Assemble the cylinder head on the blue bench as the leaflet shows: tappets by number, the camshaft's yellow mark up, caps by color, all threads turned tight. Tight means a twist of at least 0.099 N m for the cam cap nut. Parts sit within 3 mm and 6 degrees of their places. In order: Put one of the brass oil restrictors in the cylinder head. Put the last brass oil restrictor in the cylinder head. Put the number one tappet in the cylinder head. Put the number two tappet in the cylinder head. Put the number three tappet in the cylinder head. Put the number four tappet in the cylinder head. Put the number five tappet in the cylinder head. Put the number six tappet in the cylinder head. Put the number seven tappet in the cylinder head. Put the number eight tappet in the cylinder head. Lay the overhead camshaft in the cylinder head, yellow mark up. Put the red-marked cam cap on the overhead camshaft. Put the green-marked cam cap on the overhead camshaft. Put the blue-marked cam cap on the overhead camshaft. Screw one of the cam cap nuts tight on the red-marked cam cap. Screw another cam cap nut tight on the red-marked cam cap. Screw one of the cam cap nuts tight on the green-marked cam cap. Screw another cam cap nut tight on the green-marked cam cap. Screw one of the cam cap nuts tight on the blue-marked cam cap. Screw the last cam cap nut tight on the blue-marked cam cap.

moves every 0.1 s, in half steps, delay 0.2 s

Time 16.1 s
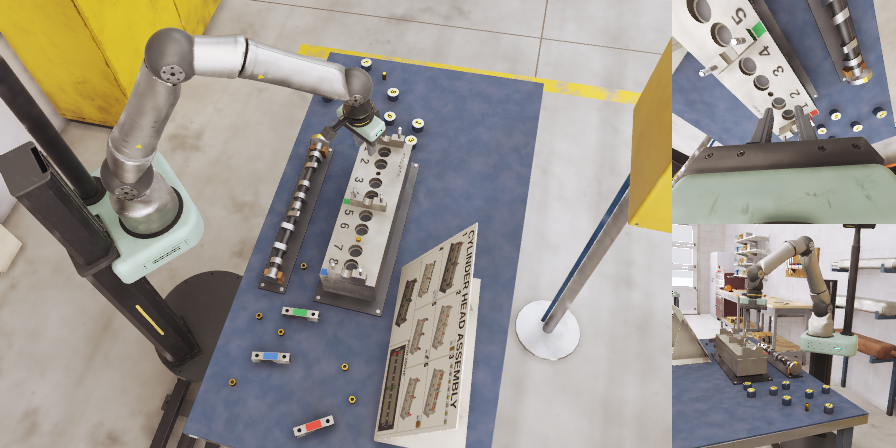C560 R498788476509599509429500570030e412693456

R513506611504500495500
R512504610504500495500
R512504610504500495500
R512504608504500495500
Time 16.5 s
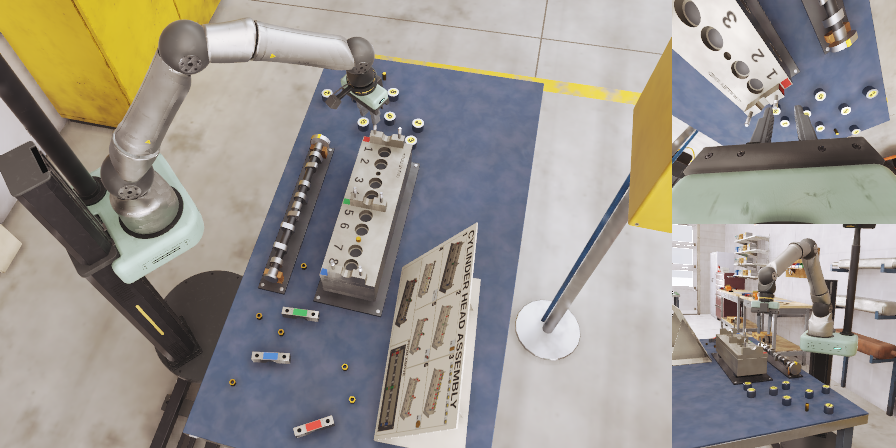C560 R500789501511599511429500570030e416698466

R512504610504500495500
R512504610504500495500
R512506610504500495500
R512512608504500495500
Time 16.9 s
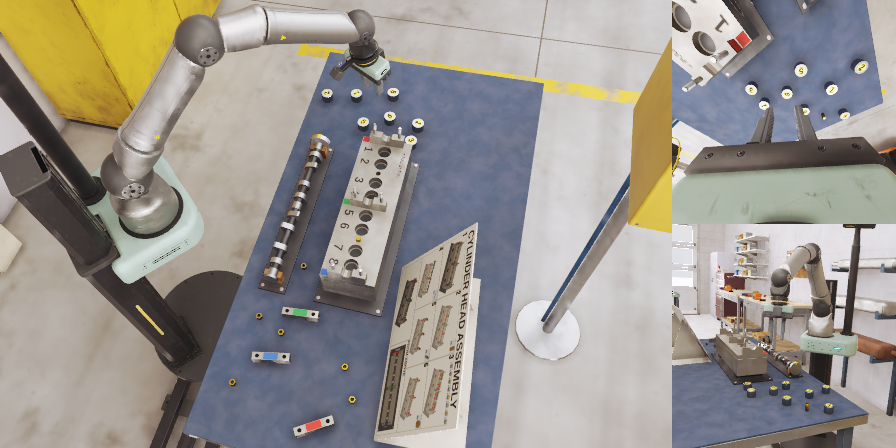C560 R503790525514598514429500570030e420705477

R512520608504498495500
R514530604504498495500
R514542600505500494500
R512558590
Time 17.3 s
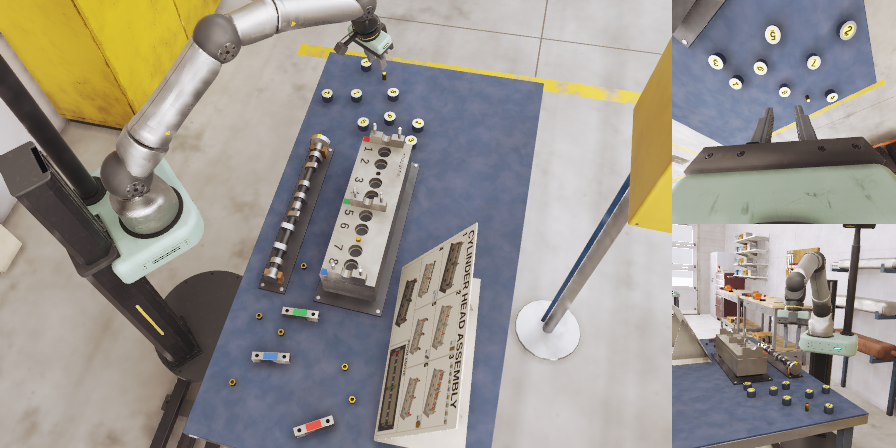C560 R506794550517597517428500570030e425718490

R511570579504500497500
R513582562
R510588543
R508580524
